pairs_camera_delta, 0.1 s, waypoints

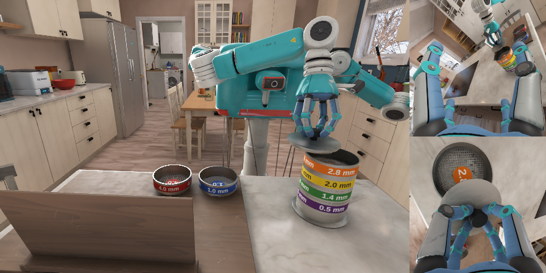R 250 -10 483, -5 100 2, -78 -2 -63, 24, tips 0 -19 122, 19 0 123, 0 18 122, -18 0 123. L 635 -155 524, -91 22 -35, -40 -29 87, 126, tips 0 73 123, 73 0 123, 0 -73 123, -73 0 123. Base. Camera 375, 0 -94 -35

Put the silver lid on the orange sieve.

R: position x=+44 y=+2 z=-1 rotation rx=-0.2 ry=+0.0 rz=-0.2 grip=-14 thumb thumb_x=+0 thumb_y=+6 thumb_z=-2 index index_x=-9 index_y=+0 index_z=-4 middle middle_x=+0 middle_y=-9 middle_z=-4 ring ring_x=+9 ring_y=+0 ring_z=-4 | L: position x=+0 y=-1 z=+1 rotation rx=-0.1 ry=+0.0 rz=+0.0 | base forward=+1 left=+0 turn_left=+0.1
